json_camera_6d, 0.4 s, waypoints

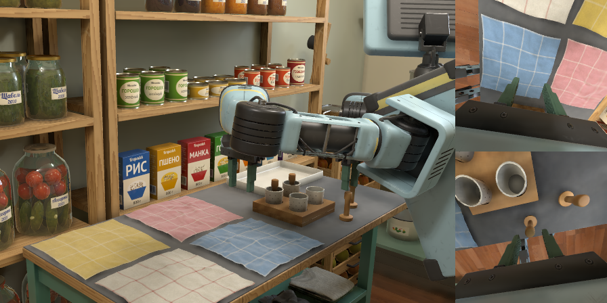R 356 95 1540, -3 97 24, 65 -16 74, 44. L 35 85 1361, -3 97 25, -75 -19 63, 49. Base. Camera 575, 3 -97 -25
{"right": {"position": [0.356, 0.095, 1.540], "rotation": [-0.759, -0.178, 0.627, 0.651, -0.158, 0.743], "gripper": 0.044}, "left": {"position": [0.035, 0.085, 1.361], "rotation": [-0.658, 0.170, -0.733, -0.752, -0.191, 0.631], "gripper": 0.049}, "base": [0.000, 0.000, 0.000]}

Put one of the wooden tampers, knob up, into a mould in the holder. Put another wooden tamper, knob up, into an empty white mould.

{"right": {"position": [0.354, 0.128, 1.548], "rotation": [-0.759, -0.178, 0.627, 0.651, -0.158, 0.743], "gripper": 0.045}, "left": {"position": [0.035, 0.085, 1.361], "rotation": [-0.658, 0.170, -0.733, -0.752, -0.191, 0.631], "gripper": 0.049}, "base": [0.000, 0.000, 0.000]}
